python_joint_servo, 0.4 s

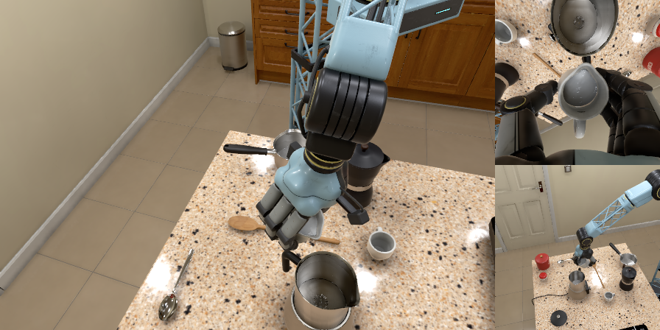R joints 43 47 -5 84 -9 50 42, 559 -587 248, -13 -11 -99, 13 -99 10, 68, tips 0 -47 176, 30 33 177, 0 45 178, -30 34 177. Torso joints 750. Camera 865 -803 786, -64 26 -72, 44 90 -6
arm.servo_j([0.754, 0.820, -0.079, 1.464, -0.150, 0.873, 0.740])
arm.gripper.move(0.068)
arm.move_thumb(0.000, -0.047, 0.176)
arm.move_index(0.030, 0.033, 0.177)
arm.move_middle(0.000, 0.045, 0.178)
arm.move_ring(-0.030, 0.034, 0.177)
torso.move(0.750)

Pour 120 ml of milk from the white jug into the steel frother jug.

arm.servo_j([0.752, 0.820, -0.079, 1.462, -0.150, 0.875, 0.741])
arm.gripper.move(0.054)
arm.move_thumb(0.000, -0.026, 0.172)
arm.move_index(0.030, 0.026, 0.176)
arm.move_middle(0.000, 0.029, 0.175)
arm.move_ring(-0.030, 0.026, 0.176)
